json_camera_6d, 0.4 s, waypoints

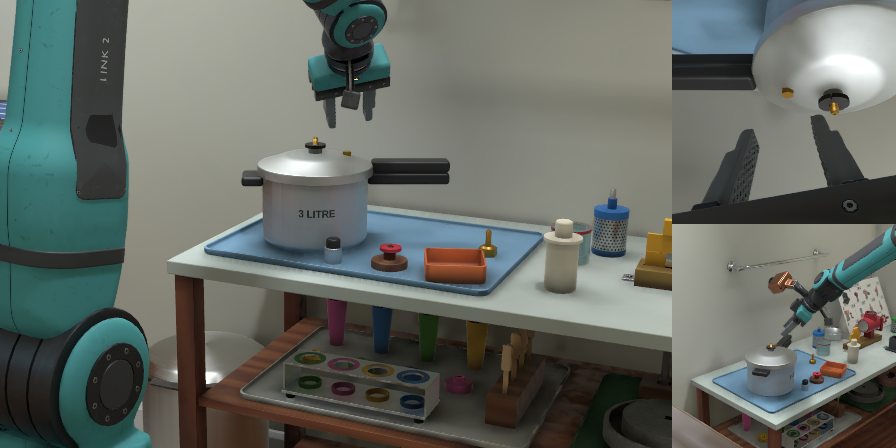R 20 -165 1634, 1 56 83, -97 21 -13, 46. Camera 488, 1 -96 -27
{"arm": {"position": [0.020, -0.165, 1.634], "rotation": [0.247, 0.803, -0.542, -0.969, 0.213, -0.127], "gripper": 0.046}}

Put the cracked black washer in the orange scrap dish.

{"arm": {"position": [-0.029, -0.156, 1.656], "rotation": [0.035, 0.891, -0.453, -0.999, 0.014, -0.049], "gripper": 0.046}}
